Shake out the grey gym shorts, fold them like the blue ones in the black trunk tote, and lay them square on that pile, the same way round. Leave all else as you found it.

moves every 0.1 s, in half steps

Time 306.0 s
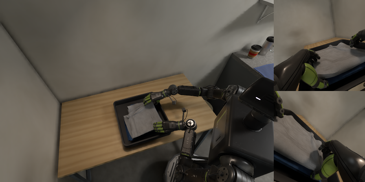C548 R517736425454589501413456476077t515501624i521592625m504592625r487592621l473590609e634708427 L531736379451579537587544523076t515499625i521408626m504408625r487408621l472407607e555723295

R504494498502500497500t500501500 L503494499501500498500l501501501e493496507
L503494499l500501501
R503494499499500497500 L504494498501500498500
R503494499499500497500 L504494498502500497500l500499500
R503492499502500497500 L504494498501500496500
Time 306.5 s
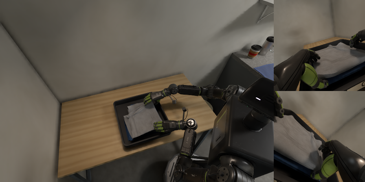C548 R518735426457590502412458476075t515502624i521592625m504592625r487592621l473590609e634708427 L531735379452579538588542523075t515498624i521408626m504408625r487408621l473408608e554723295

R504494498 Le488494507
R504492498501500498500 L503494499501500498500
R504492498499500497500 L503494499502500497500e486492507
R504492498501500496500 L504492498e490492508
R504492498 L504492498499500497500
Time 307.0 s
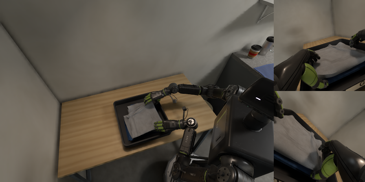C548 R519734426459591503411461476075t515502624i521592625m504592625r487592621l473590609e634707428 L532734379454580539589539523075t515498624i521408626m504408625r487408621l473408608e551721297

R504492498501500498500 L504492498
R504492498501500498500 L504490498502500497500
R504490498502500497500 L504490498502500497500
R504488498 L506490499
R504486498501500498500 L506488499499500497500e493496510
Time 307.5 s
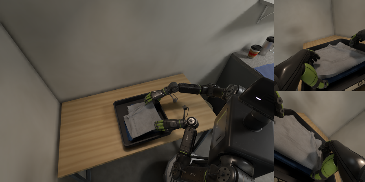C548 R520732426462592504410464475075t515502624i521592625m504592625r487592621l473590609e634706429 L533732379456581539590537524075t515498624i521408626m504408625r487408621l473408608e552721297

R504486501499500497500 L506486499e488492511
R504484501501500496500 L503484499501500498500e486490510
R504482498 L504484498502500497500e486490510
R502482497501498498500 L502482497
R502482497501498498500 L501482498499500497500
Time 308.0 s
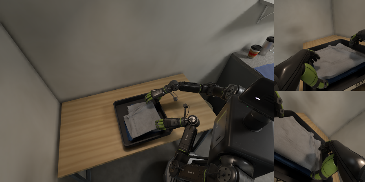C548 R521729426464593504409466475075t515502624i521592625m504592625r487592621l473590609e633704431 L534729380458582540591535524075t515498624i521408626m504408625r487408621l473408608e548719300

R501480498501500498500 L501482498
R501480498 L499482497501500498500
R499478497499500497500 L499480497502500497500
R499478497501500496500 L499478497
R499478497502500497500 L501476498501500498500
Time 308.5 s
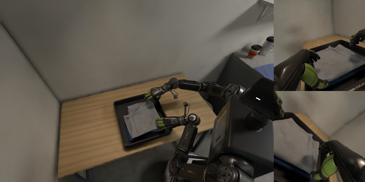C548 R521724426466594504409468475075t515502624i521592625m504592625r487592621l473590609e632702433 L534724380460583540592532524075t515498624i521408626m504408625r487408621l473408608e548718301

R501476496 L501476498501500498500e513502506
R502476497501500498500 L501476498501500498500e518506505
R501474498 L499476497501500498500e518506505
R499476497499500497500 L499478497501500498500e514504507
R499480497 L499480497501500498500e513502506
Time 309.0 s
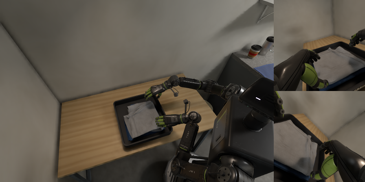C548 R521718426468595505408470474075t515502624i521592625m504592625r487592621l473590609e630700434 L534718380462583541592530524075t515498624i521408626m504408625r487408621l473408608e551719303

R499486497501500498500 L499486497e508500506
R501490498 L501492496e505500503
R502494497 L501496496
hold
hold
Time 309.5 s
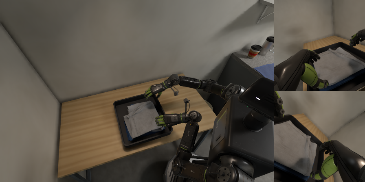C548 R521716426469595505408471474075t515502624i521592625m504592625r487592621l473590609e629699435 L534716380462583541592530524075t515498624i521408626m504408625r487408621l473408608e552720303

hold
L501498498
hold
R499498497
hold
R499498497
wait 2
R501492496 L496494495
R500488490499502497500 L493490493500502500500
R498480484497506493500 L486482485499504502500
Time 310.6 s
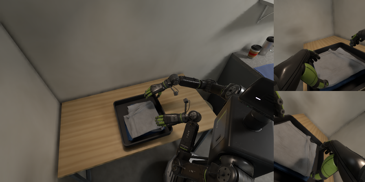C548 R521716426469595505408471475075t515502624i521592625m504592625r487592621l473590609e628699435 L534716380462583541592530524075t515498624i521408626m504408625r487408621l473408608e552719303

R497472479496508492500 L479476481501506503500
R497464476497510491500 L471470475501508506500e463492480
R496460471496512488500 L464466471500510507500e470496473
R495458468495514487500 L460464466500510507500e494508467
R497458469493514486500 L461468464500510507500e496510463
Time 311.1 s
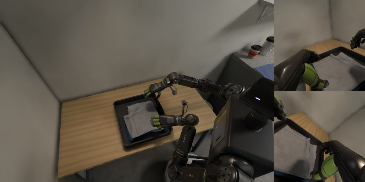C548 R520707419480598504403480486075t515502624i521592625m504592625r487592621l473590609e619698435 L525707373462582544593534516075t515498624i521408626m504408625r487408621l473408608e546719296

R497462469493514486500 L463474462498510506500
R496464471495514487500 L461478464499510504500
R495466472495512487500 L460480463502510504500
R495468472495512487500 L461482461502510504500
R497468472497514486500 L462482460501508503500e470488448
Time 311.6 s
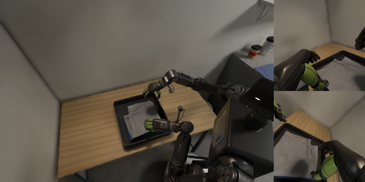C548 R519698412493600500400493499075t515502624i521592625m504592625r487592621l473590609e605694434 L514702364463580547592538507075t515498624i521408626m504408625r487408621l473408608e540719284

R497470472498514484500 L463482458501508503500
R495472472498512484500 L462482457501508503500
R495474472497512486500 L463486455501510503500
R496474473497512486500e456468494 L463488455501510503500
R498474474498512484500e460456502 L461488454501508503500
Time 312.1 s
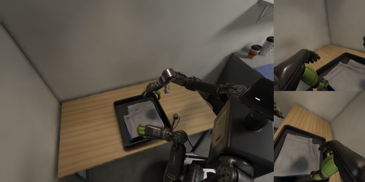C548 R518691405506600498401507512075t515502624i521592625m504592625r487592621l473590609e592687432 L504698353466580550592540499075t515498624i521408626m504408625r487408621l473408608e534715267

R497476476498514484500e464452502 L462490453501508503500e484474424
R497480476499514487500e468454500 L464492454501508503500e489470420
R497484479499510487500e474462499 L469494460501508503500e494472431
R498486484500508490500e478472497 L476496467501506503500e498478443
R501490491499506494500e487480498 L484498477
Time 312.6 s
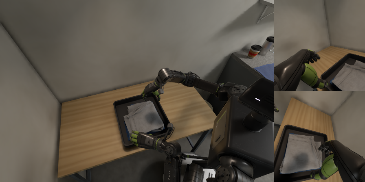C548 R518687400518598496404519522075t515502624i521592625m504592625r487592621l473590609e584676432 L495696342468579552591541493075t515498624i521408626m504408625r487408621l473408608e531708248

R502494494499504497500e497482505 L490498486
Re499488504 L496498495500502500500
R502498501498500499500 L501498498
hold
hold
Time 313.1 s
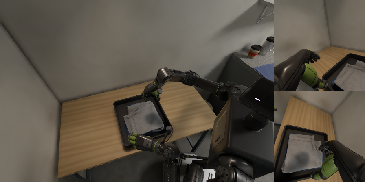C548 R517686399521598495405521524075t515502624i521592625m504592625r487592621l473590609e583674433 L493696339469579553591542492075t515498624i521408626m504408625r487408621l473408608e532707245

hold
hold
R504498501
L502498501
R503498502
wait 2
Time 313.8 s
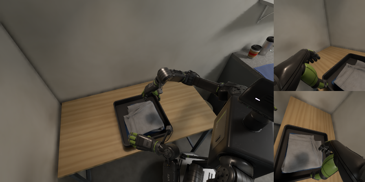C548 R518686399520598495405521524075t515502624i521592625m504592625r487592621l473590609e584674433 L493696340469579553591542492075t515498624i521408626m504408625r487408621l473408608e532707245

R503498499
B497500500
B488500500
B476500500
B464500500
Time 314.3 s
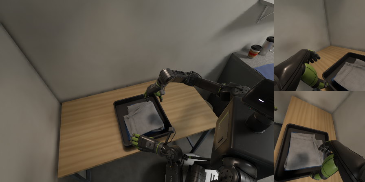C548 R523686397521598494405522524075t515502624i521592625m504592625r487592621l473590609e588674431 L498697337469579553591541492075t515498624i521408626m504408625r487408621l473408608e536707243

B453500500
B445500500
B439500499
B436500499
L498500503 B436500500
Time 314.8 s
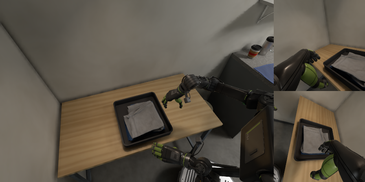C548 R553686382520598495405521524075t515502624i521592625m504592625r487592621l473590609e615674417 L528696322469579553590542492075t515498624i521408626m504408625r487408621l473408608e563707229

B439500500
B443500500
B449500500
B459500500
B470500500
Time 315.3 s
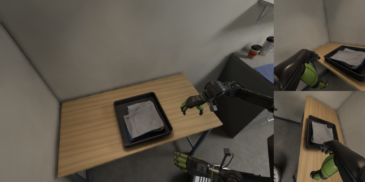C548 R576685370520598495405521524075t515502624i521592625m504592625r487592621l473590609e641674404 L551696311468579553590542492075t515498624i521408626m504408625r487408621l473408608e589707216

B482500500
hold
hold
hold
hold
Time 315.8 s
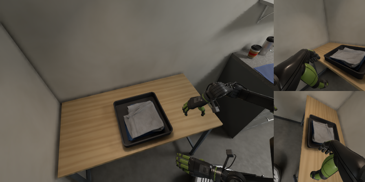C548 R578686369521598494405521524075t515502624i521592625m504592625r487592621l473590609e645674402 L554697309469579553591541492075t515498624i521408626m504408625r487408621l473408608e593707214

hold
hold
hold
hold
hold
